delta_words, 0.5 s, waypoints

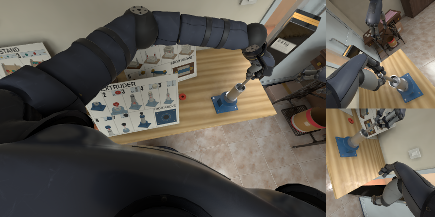R 602 496 303, 22 95 24, -73 -1 68, 65, tips 15 7 124, 23 87 125, 6 87 125, -10 40 66, -21 40 60. L 362 480 338, 4 100 1, -98 4 -17, 3, tips 15 -36 124, 23 -54 126, 6 -53 125, -10 -43 56, -22 -42 51. Base. Head 18 68. Camera 759, 0 93 37, 100 0 0

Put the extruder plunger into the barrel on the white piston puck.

R right 0 open 1t500500500i500500500m500500500r500500500l500500500 L left 1 down 13 tipaway 0 close 3t502489496i499507497m500505498r500500500l501500500 B500500500
